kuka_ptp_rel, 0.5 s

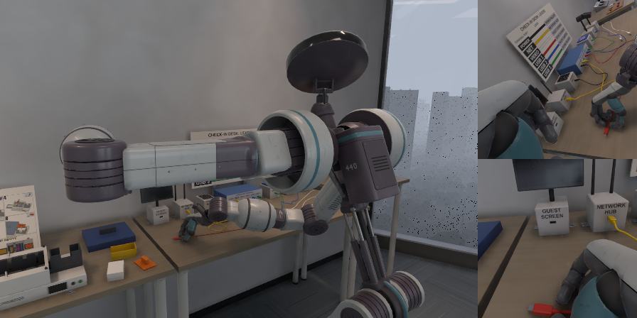R joints 56 7 -64 96 -2 -67 97, 672 267 800, 15 56 -81, 97 -25 0, 6, tips 24 39 133, 26 76 136, 9 54 93. L joints 91 93 -70 107 -57 52 129, 595 492 1086, 14 -10 -98, -60 78 -17, 9, tips 24 -38 133, 26 -80 135, 9 -54 93. Torso joints 482. Base. Camera -566 791 1425, 81 -55 -18, -56 -83 0

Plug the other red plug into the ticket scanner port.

R: PTP_REL {A1 -0.19, A2 -0.17, A3 0.08, A4 -0.10, A5 -0.39, A6 -0.23, A7 0.33}
R: GRIP(0.3)
R: SET_thumb({thumb_x 0.0, thumb_y 3.8, thumb_z -0.2})
R: SET_index({index_x 0.5, index_y -7.0, index_z 0.1})
